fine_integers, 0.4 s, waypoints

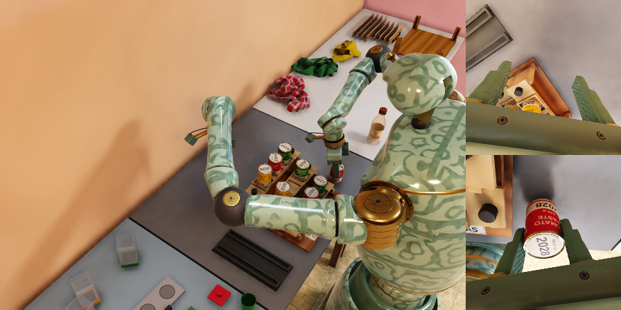R 332 -181 66, -24 -10 -97, 39 -92 0, 44. L 585 168 222, 0 0 -100, 71 -71 0, 80. Base. Camera 38 891 1142, 41 -59 -70, -81 -58 2
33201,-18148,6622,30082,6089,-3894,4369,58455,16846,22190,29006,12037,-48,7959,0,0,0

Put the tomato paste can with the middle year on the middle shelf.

34992,-14057,17030,29490,7847,-3787,3460,58401,16860,22143,29011,12049,-39,7959,0,-1,1
